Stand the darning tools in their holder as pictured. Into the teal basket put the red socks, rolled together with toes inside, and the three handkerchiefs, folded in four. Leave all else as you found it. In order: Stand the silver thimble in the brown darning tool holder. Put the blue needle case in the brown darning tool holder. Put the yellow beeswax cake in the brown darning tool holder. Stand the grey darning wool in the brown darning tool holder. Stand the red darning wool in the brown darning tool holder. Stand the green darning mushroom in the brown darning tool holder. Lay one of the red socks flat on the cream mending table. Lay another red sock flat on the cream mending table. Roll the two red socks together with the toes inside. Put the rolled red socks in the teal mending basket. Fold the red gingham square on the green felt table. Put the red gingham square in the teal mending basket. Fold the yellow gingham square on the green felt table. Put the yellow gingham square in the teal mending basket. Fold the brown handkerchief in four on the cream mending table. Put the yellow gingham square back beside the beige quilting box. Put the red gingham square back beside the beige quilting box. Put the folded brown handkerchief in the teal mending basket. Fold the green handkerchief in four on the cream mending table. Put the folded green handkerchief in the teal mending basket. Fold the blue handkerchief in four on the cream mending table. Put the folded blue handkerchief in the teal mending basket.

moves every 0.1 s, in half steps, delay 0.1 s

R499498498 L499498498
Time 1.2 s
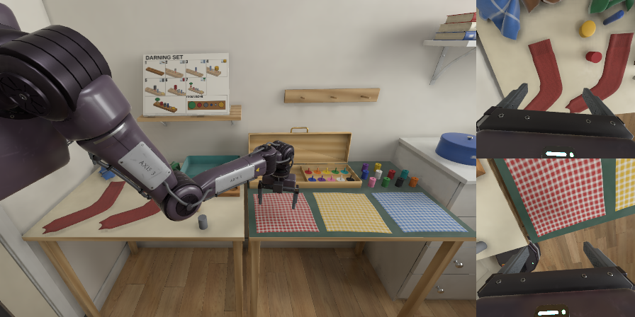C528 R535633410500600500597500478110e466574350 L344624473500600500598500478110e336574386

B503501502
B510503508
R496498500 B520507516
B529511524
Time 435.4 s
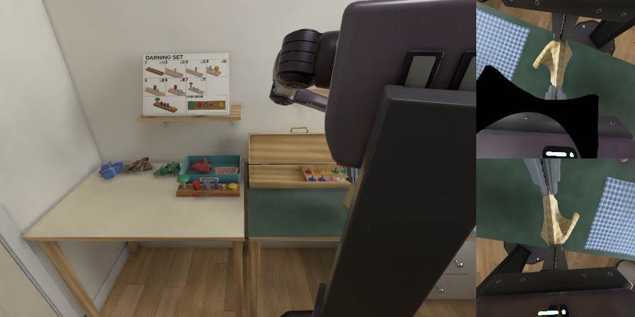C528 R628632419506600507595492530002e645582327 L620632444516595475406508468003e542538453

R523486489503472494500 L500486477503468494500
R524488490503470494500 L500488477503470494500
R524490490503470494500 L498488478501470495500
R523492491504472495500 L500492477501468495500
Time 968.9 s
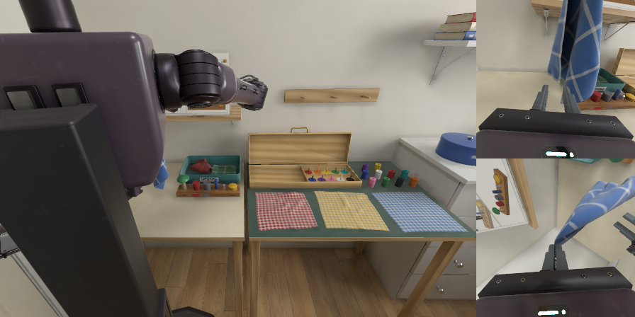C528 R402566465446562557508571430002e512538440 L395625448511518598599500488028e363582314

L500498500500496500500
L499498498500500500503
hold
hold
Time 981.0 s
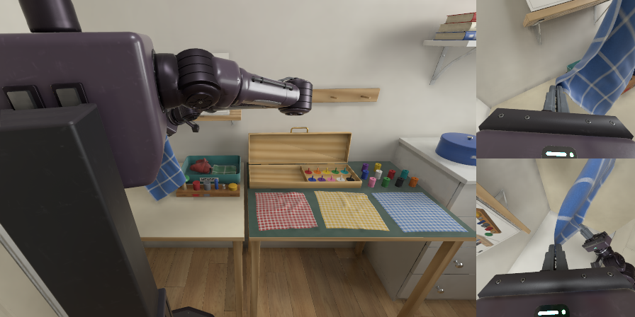C528 R416576462422547541491556418002e543535413 L371614462533525591584535460002e332577327

R508522493492496514500 L475470494501512513500
R508522493492496514500 L476470495502512515500
R506524494492498514500 L479468496502512515500
R503526494492498514500 L479466496501512513500
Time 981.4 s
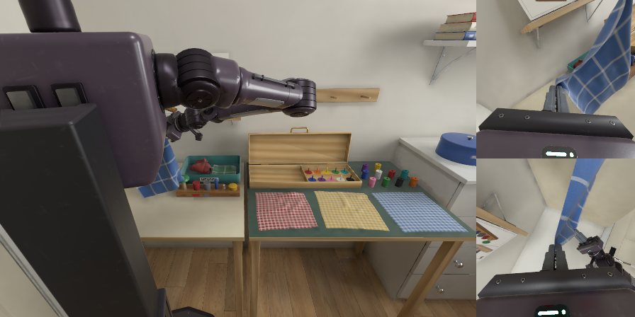C528 R417581461416541536488550414002e544535409 L366607461538528588576545453002e324571327

R501526495492496514500 L483466494501512513500
R499526494492496514500 L483466494500512516500
R498528492492498514500 L485466495500512516500
R496528493493498516500 L487464494502512515500
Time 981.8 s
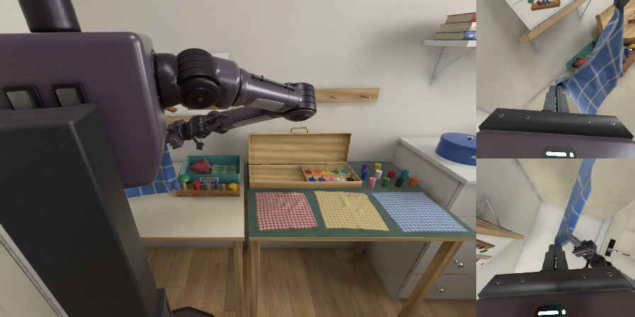C528 R417587460411534532485543411002e544537408 L362600460542533584566553446002e316564328

R496526493494498513500 L490468494501510513500
R498514497495498508500 L494480497500506507500
R501504497
hold
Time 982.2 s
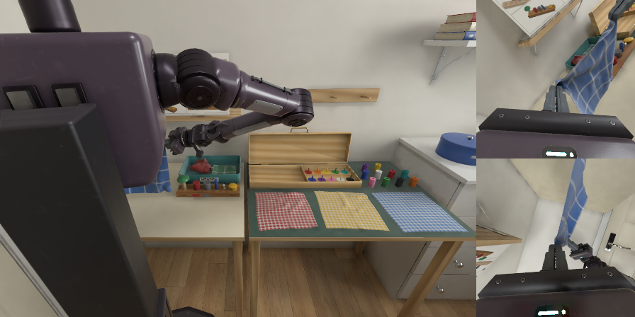C528 R416592459409528529483538409002e543541408 L360595460545536582558557443002e311558330

R501498497
hold
L501498497
hold
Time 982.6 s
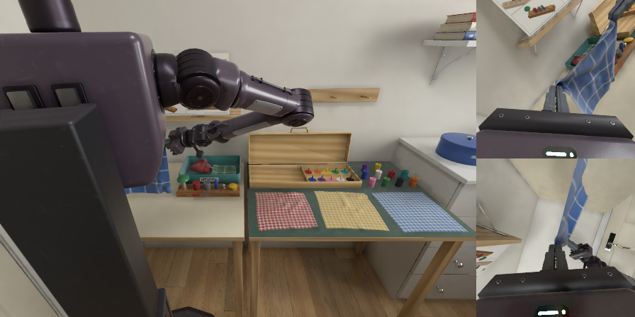C528 R416592459409528529483538409002e543541408 L360595460545536582559557443002e311558330

hold
hold
hold
R497510495497498506500 L498484497501506506500
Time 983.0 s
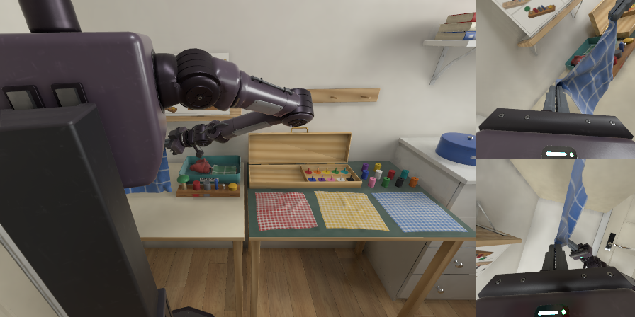C528 R416592459409528529483538409002e543541408 L360595460545536582559557443002e311558330

R492524495494498513500 L494470494501510513500
R488528495492498514500 L494464494500512516500
R487528494492496514500 L496466493500512516500
R487526494492496514500 L499466494501512513500
